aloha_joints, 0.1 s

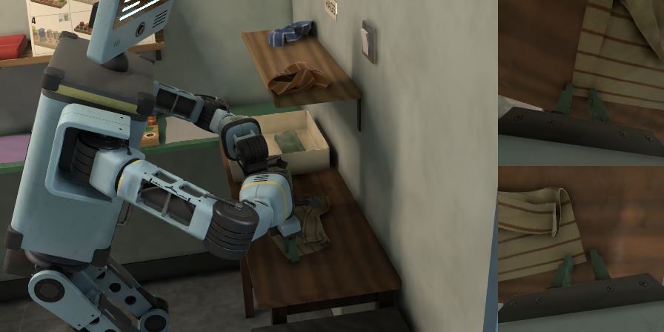R joints 91 39 -91 106 -118 76 60, 475 -161 15, 15 3 -99, 19 -98 0, 33. L joints 81 19 -80 102 -124 94 88, 430 41 14, 6 1 -100, 18 -98 0, 29. Torso joints 433. Base. Camera 252 -1578 994, 8 89 -45, 99 -13 -8
[1.407, 0.340, -1.398, 1.773, -2.171, 1.636, 1.539, 0.27, 1.596, 0.682, -1.594, 1.856, -2.068, 1.325, 1.043, 0.30, 0.433, 0.000, 0.000, 0.000]

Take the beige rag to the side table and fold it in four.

[1.405, 0.349, -1.398, 1.776, -2.173, 1.632, 1.535, 0.25, 1.594, 0.679, -1.598, 1.851, -2.073, 1.325, 1.045, 0.30, 0.433, 0.000, 0.000, 0.000]
